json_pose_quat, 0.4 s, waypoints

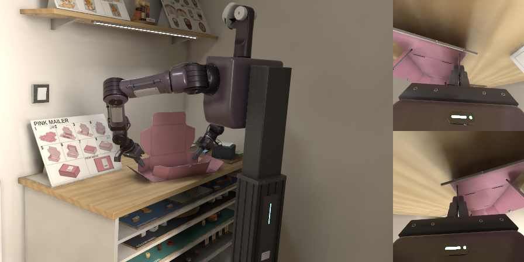R 540 -165 47, 6 65 -76, -99 14 5, 3. L 526 170 48, 12 -65 -75, 97 23 -4, 3. Base. Camera -1112 1118 569, 78 -60 -18, -60 -79 7
{"right": {"position": [0.540, -0.165, 0.047], "rotation": [0.249, -0.606, 0.714, 0.245], "gripper": 0.003}, "left": {"position": [0.526, 0.170, 0.048], "rotation": [0.265, 0.573, 0.739, -0.236], "gripper": 0.003}, "base": [0.000, 0.000, 0.000]}

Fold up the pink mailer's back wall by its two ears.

{"right": {"position": [0.507, -0.145, 0.049], "rotation": [0.286, -0.341, 0.889, 0.106], "gripper": 0.004}, "left": {"position": [0.495, 0.148, 0.047], "rotation": [0.293, 0.308, 0.900, -0.097], "gripper": 0.004}}
